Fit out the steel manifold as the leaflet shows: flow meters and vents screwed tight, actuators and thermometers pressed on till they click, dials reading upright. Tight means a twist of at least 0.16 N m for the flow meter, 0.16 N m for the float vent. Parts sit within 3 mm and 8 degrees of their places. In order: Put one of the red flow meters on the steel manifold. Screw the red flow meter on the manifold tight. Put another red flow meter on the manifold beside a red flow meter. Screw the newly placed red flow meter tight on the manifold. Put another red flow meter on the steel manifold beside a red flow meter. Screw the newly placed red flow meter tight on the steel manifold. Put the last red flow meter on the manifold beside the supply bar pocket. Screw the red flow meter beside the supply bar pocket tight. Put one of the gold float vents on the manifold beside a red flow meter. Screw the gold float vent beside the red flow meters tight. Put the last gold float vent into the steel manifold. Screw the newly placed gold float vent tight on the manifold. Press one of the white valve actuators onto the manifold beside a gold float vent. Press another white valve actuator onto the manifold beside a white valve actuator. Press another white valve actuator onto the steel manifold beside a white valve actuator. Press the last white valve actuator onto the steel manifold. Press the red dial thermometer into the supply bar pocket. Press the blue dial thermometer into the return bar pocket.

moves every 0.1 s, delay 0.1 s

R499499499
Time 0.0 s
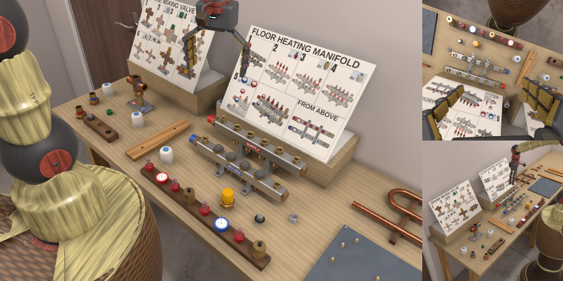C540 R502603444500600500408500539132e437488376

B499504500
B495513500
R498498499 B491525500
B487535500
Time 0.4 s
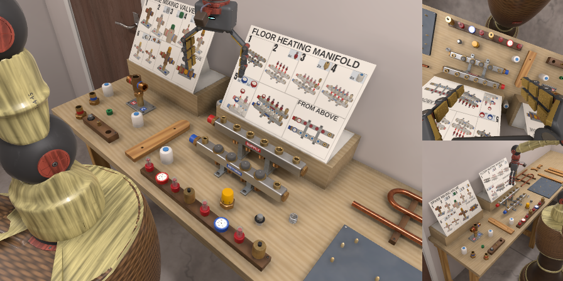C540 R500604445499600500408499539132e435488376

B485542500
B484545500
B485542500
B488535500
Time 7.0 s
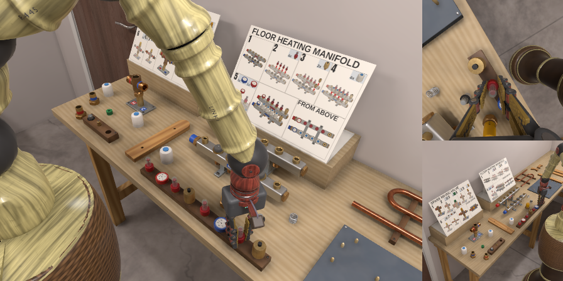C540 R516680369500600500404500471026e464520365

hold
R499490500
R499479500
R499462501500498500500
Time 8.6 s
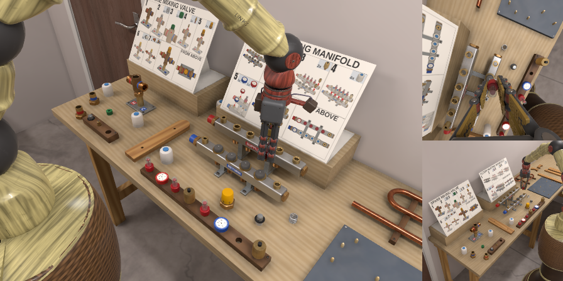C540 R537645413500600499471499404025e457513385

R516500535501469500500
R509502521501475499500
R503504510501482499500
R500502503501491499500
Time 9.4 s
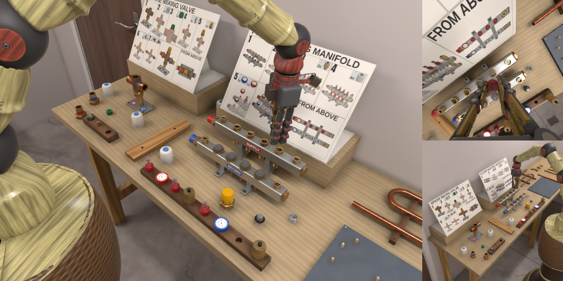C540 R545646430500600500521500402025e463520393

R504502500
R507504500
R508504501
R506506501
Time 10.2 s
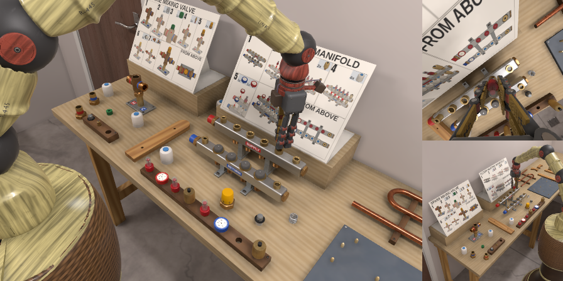C540 R549652430500600500521500402025e467525394

R498504499
R499504500
R499503500500504500500
R499502500500525500500
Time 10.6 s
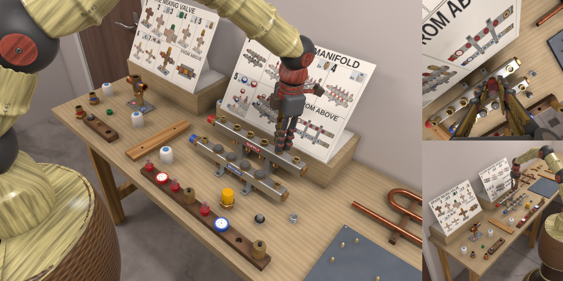C540 R549654430499600500519500402025e469526395

R499501500500548499500
R499501500500561499500
R499501500500564499500
R499501500500565500500
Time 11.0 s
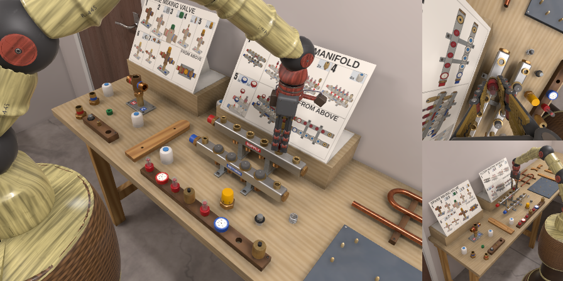C540 R549654430500600500457500410025e469526395

R499501500500565500500
R499501500500564500500
R499501500500564500500
R499501500500565500500
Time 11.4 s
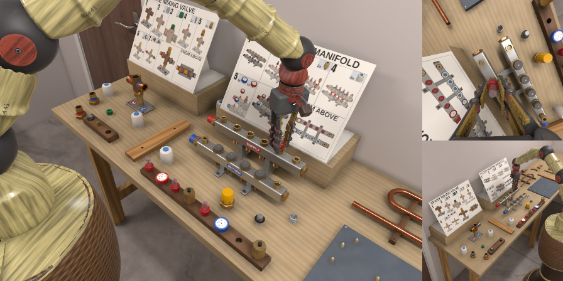C540 R549654430500600500403500477025e469527395

R499501500501565500500
R499501500501565500500
R499501500500565500500
R499501500500565500500
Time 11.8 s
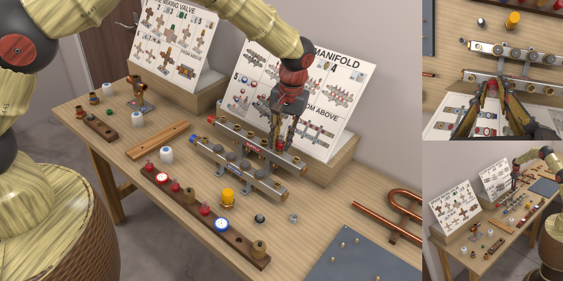C540 R549654430500600500421500562025e469527395

R499501500500565499500
R499501500500565499500
R499500500501564500500
R499500500501564500500
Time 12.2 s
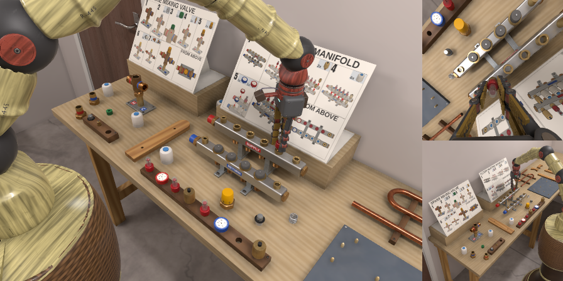C540 R549654430500600500500500600025e469527395

R499500500500565499500
R499499500500565499500
R499499500501565499500
R499499500501565500500
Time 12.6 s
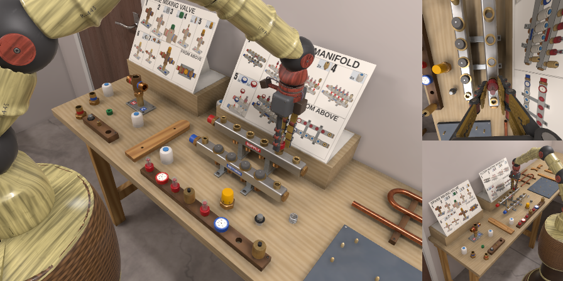C540 R549655430500600500578500563025e469527395

R499498500500565500500
R499498500500564499500
R499498500500564499500
R499498500500565500500
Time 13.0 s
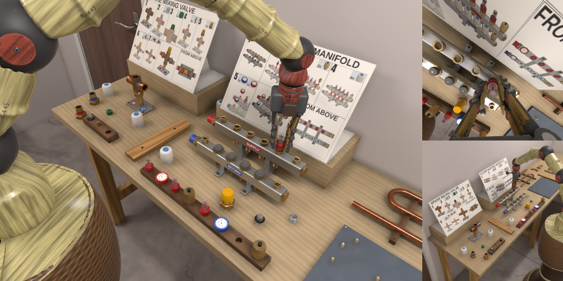C540 R549655430500600500598500479025e468527395

R499497500500561499500
R499497500500539499500
R499497500500516500500
Re504500502
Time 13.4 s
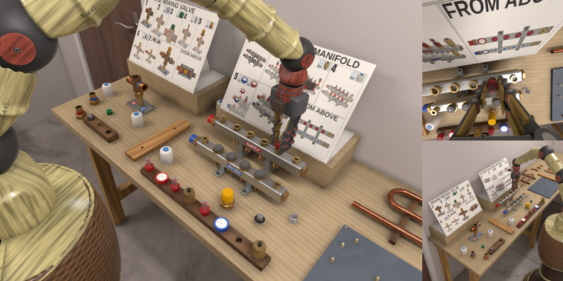C540 R549655430500600500562500422025e468527395

hold
hold
hold
R499497500500500499510
R499497500500500499509
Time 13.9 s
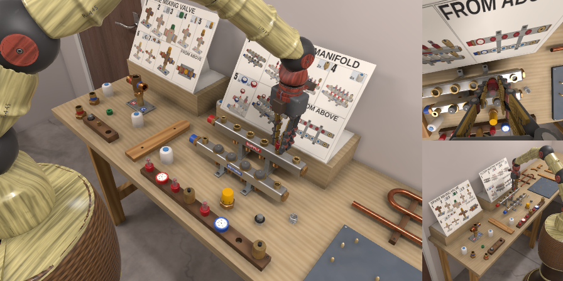C540 R549655430500600500561500421025e469526395

hold
hold
hold
hold
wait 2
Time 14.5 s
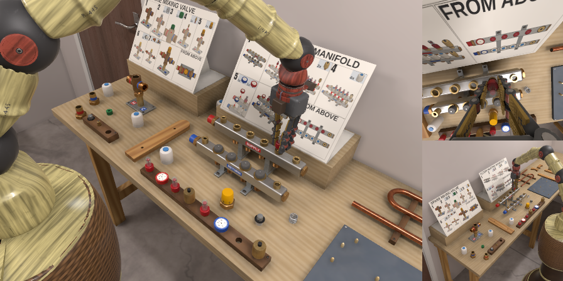C540 R549655430500600500561500421026e469526395

hold
hold
R499498499500486500500
R499498499500463500500
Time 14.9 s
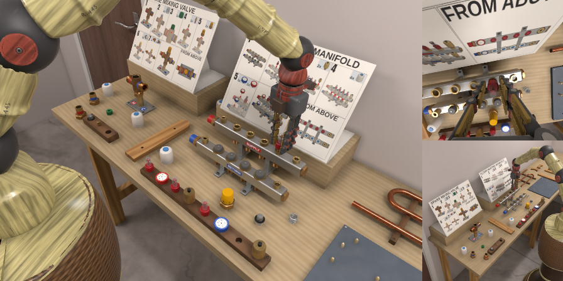C540 R549654430500600500561500421034e468526395

R498498499500445500500
R498498499500438500500
R498497499500436500500
R499497499500436500500
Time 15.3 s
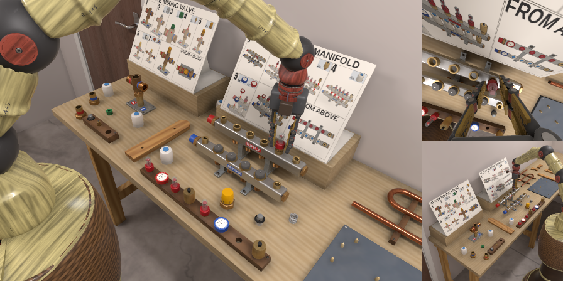C540 R549654430500600500597500474034e468526395

R499497499500437500500
R498497499500437500500
R498497499500437500500
R498497499500436500500
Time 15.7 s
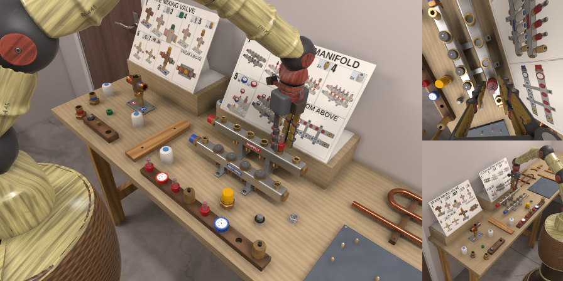C540 R549654430500600500581500559034e468526394

R499498499500436500500
R499498500500437500500
R499498500500437499500
R499498500500437499500
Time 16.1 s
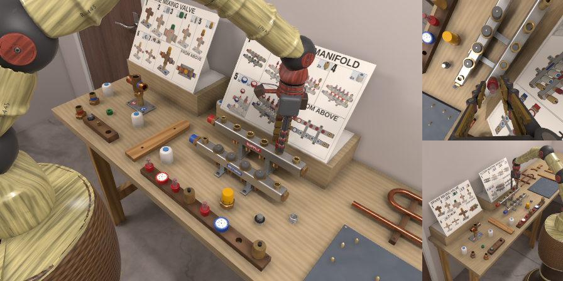C540 R549654430500600500505500600034e468526394

R498498499500436500500
R498498499500436500500
R499498499500437500500
R499498499500437499500
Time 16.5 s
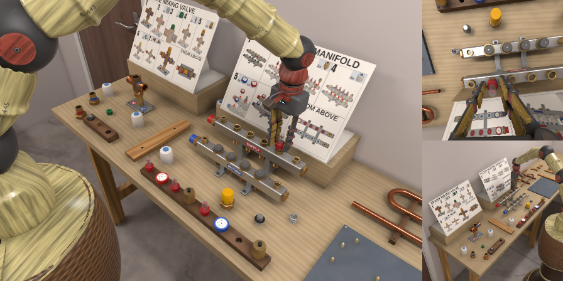C540 R549654430500600500426499567034e468526394

R499498499500437499500
R498498500500437499500
R498498500499437500500
R498498500499436500500
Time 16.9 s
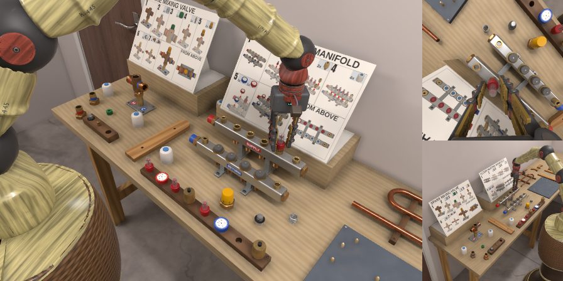C540 R549654430500600500401500485034e468526394

R499498499500436500500
R499498499500437500500
R499498499500437500500
R498498500500437500500
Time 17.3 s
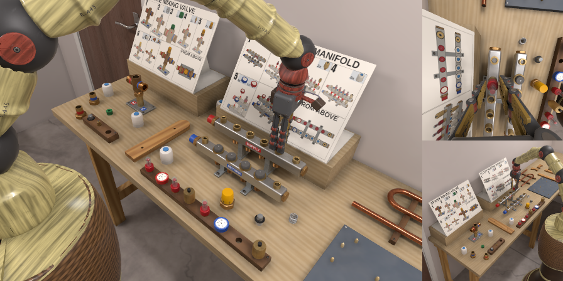C540 R549654430500600500459500409034e468526395

R498498500500448500466
R498498499500470500500
R499498499501488500500
hold
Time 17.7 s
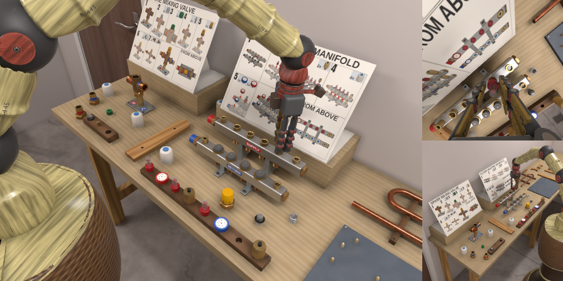C540 R549654430500600499516500401034e468526395

R498498499500513500500
R498498499500537500500
R498498499500556500500
R498498499500563500500
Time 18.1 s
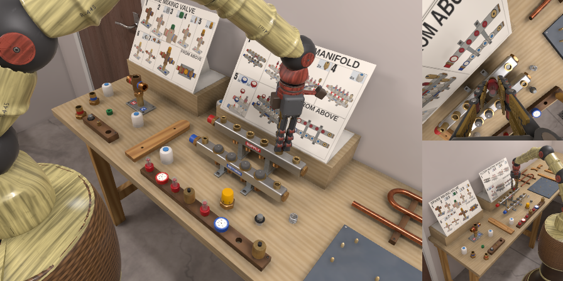C540 R549654430500600500487500401026e468526394

R498498500500564500500
R498498500500563500500
R498498500500563500500
R498498500500564500500
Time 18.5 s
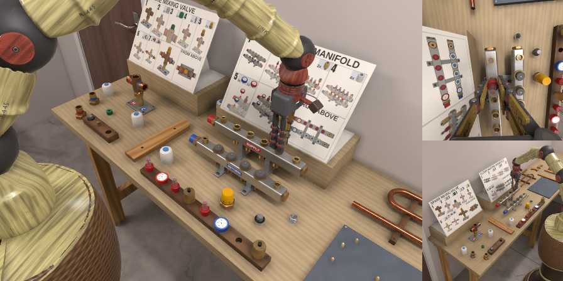C540 R549654430500600500415500448025e468526394

R498498500500564500500
R499498500500564500500
R499498500500564500500
R499498500501564500500
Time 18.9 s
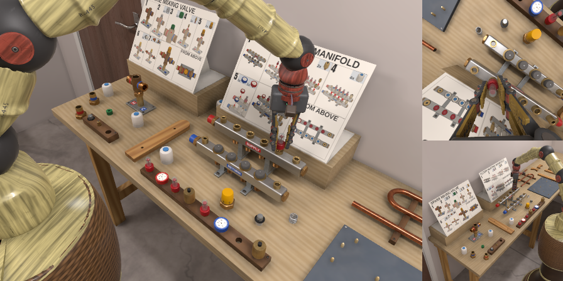C540 R549654430500600500406500534025e468526394

R499498500501563500500
R499498500500563500500
R499498500500564500500
R499498500501564500500
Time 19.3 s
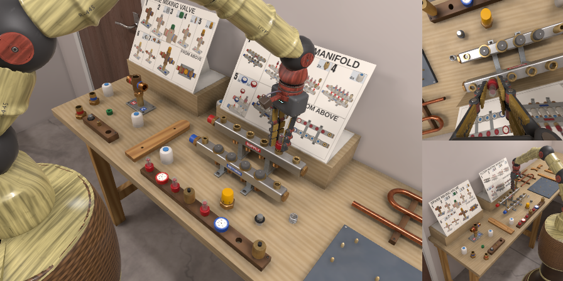C540 R549654430500600500456500590025e468527395

R499498500501564499500
R499498500500564499500
R499498500500564500500
R499498499501564500500
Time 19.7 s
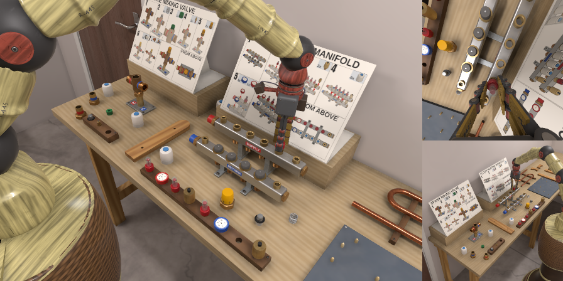C540 R549654430500600500543501590025e468527395

R499498499500564499500
R499498499500563499500
R499498499500563499500
R499498499500564500500
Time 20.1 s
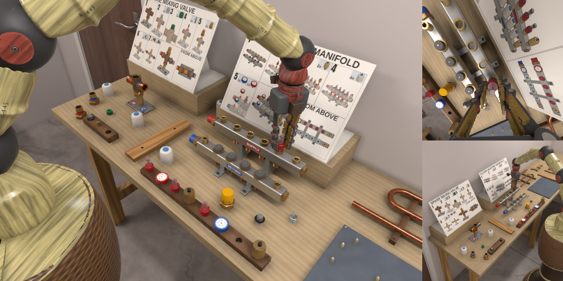C540 R549654430500600500599500513025e468527394

R499498499500564500500
R499498499500564499500
R499498499500552499510
R499498499500530500508
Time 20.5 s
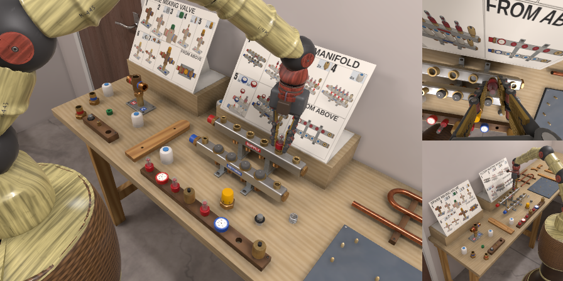C540 R549654430500600500580500439025e468527394

R498498499500512500500
hold
hold
hold
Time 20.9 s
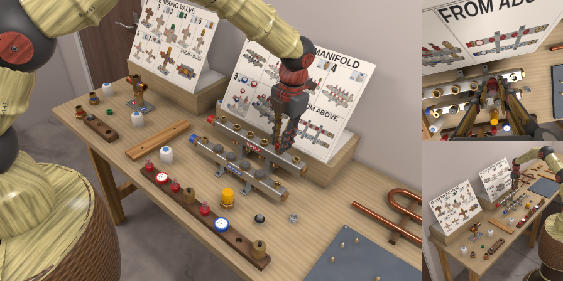C540 R549654430500600500560500420026e468527394

hold
hold
R499498500
Re505499503
hold
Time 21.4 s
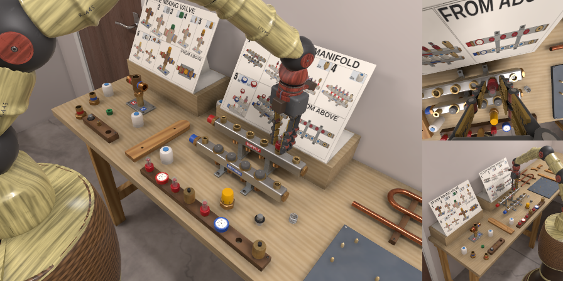C540 R549654430500600500560500420033e468527394

hold
hold
R498498499500475500500
R498498499500451500500
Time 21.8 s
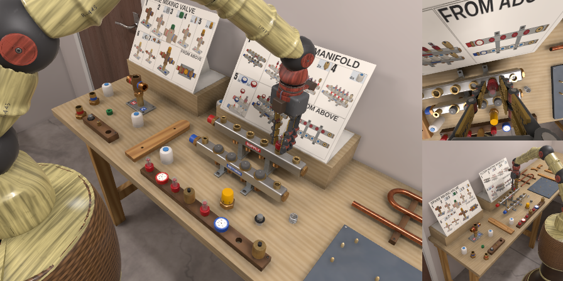C540 R549654430500600500560500420033e468526395

R499498499500438500500
R499497500500437499500
R499498500500436499500
R498498499500436500500
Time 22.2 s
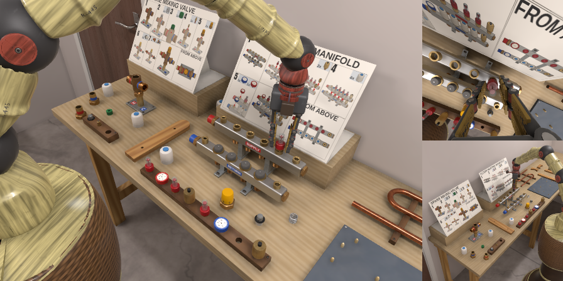C540 R549654430500600500599500483033e468526395

R498498499500436500500
R499498499500436500500
R499498499500437500500
R498498499500437500500
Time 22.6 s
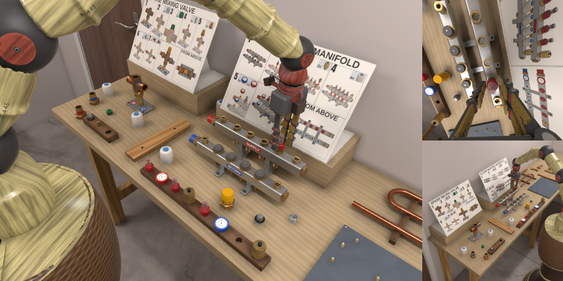C540 R549654430500600500575500566033e468526394

R498498500500436500500
R499498500500436500500
R499499499500436500500
R499498499500437499500
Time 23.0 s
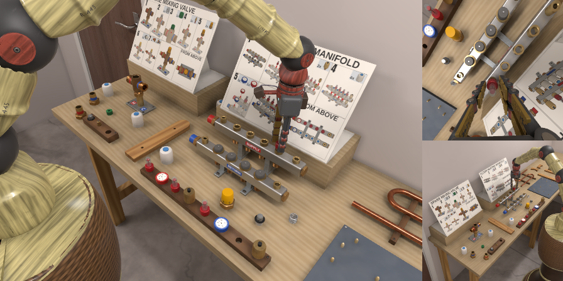C540 R549654430499600500485500599033e468526394

R498498499500437499500
R498497499500437499500
R498498499499436500500
R499498500499436500500
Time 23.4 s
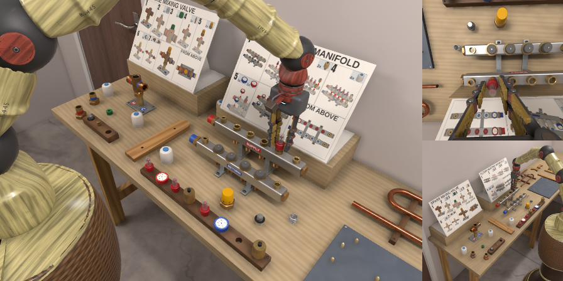C540 R549654430500600500420500560033e468526394

R499499500500436500500
R499498500500437500500
R498498499500437500500
R498498499500436500500
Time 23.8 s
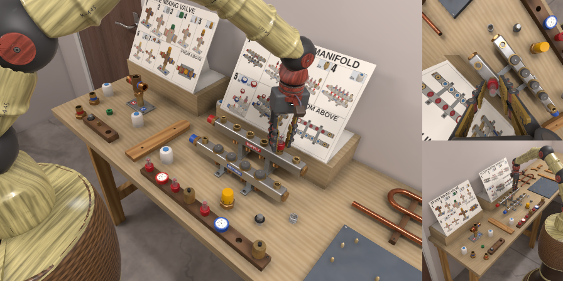C540 R549654430500600500403500475033e468526394

R498498499500436500500
R499498499500437499500
R499498500500437499500
R498498500500440500467
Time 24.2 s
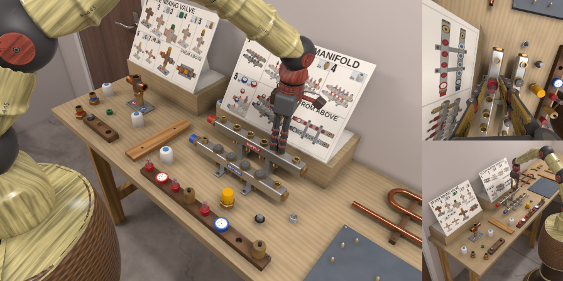C540 R549654430500600500458500409033e468526394

R498498500500458500500
R499498499500480500500
R499498499500494500500
R499498499500503500500
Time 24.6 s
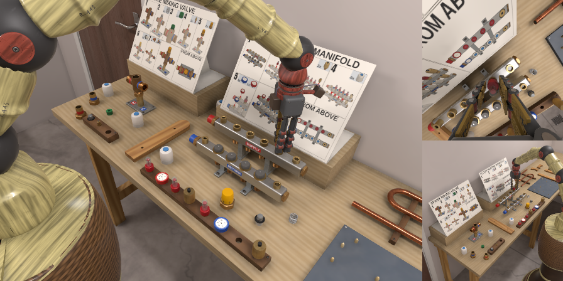C540 R549654430500600500518500402029e468526395

R498498499500524500500
R498498499501548500500
R498498499501561500500
R498498499500564500500
